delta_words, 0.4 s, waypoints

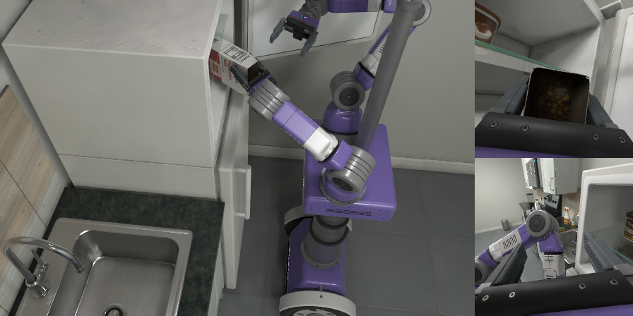R 149 840 1119, -50 10 -86, -87 -12 48, 94. L 8 1018 1247, -65 -45 61, 70 -3 72, 76. Camera 2280, -1 78 63, 100 1 0

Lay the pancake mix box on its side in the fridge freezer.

R right 1 tipaway 0 L left 98 down 4 away 19 ccw 18 tipleft 3 close 10
